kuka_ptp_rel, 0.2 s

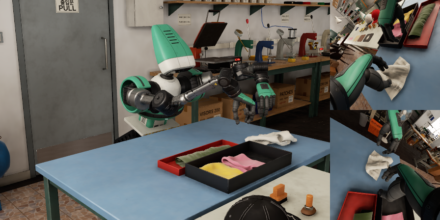R joints 107 9 -35 40 72 -96 -47, 704 -83 128, -1 0 -100, 30 95 0, 32, tips 15 23 124, 24 70 125, 6 70 125, -10 40 66, -21 39 60. L joints 130 34 -95 76 102 -62 6, 680 85 130, 0 -2 -100, -79 61 -1, 34, tips 15 -23 124, 23 -72 126, 6 -71 125, -10 -41 66, -21 -39 59. Torso joints 98. Base. Camera 1670 -1358 555, -73 64 -23, 66 75 -1

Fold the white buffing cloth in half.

R: PTP_REL {A1 0.07, A2 -0.13, A3 -0.06, A4 -0.10, A5 -0.05, A6 0.04, A7 0.04}
R: GRIP(32.3)
L: PTP_REL {A1 -0.04, A2 0.16, A3 0.03, A4 0.06, A5 0.05, A6 0.03, A7 -0.10}
L: GRIP(33.6)
SET_base({forward 0.0, left 10.2, turn_left 0.00})
